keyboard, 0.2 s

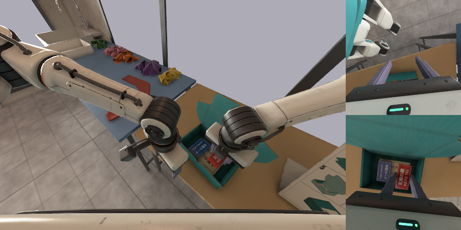R 181 442 166, 17 98 13, 64 -1 -77, 44. L -22 425 134, 0 100 0, -64 0 77, 86. Base. Head 0 50. Camera 542, 0 77 64, 100 0 0

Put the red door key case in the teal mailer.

R> f35 w1 x7
